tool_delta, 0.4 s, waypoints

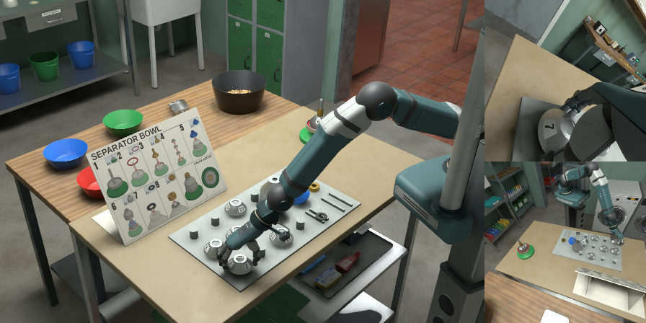R -9 1127 1172, -1 100 0, -98 -1 -20, 69, tips 15 4 124, 24 88 125, 7 88 125. Base. Camera 1158, 0 55 83, 100 0 0

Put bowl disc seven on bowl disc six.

R496497466500500500485t500506500i500497500m500497500 B500500500
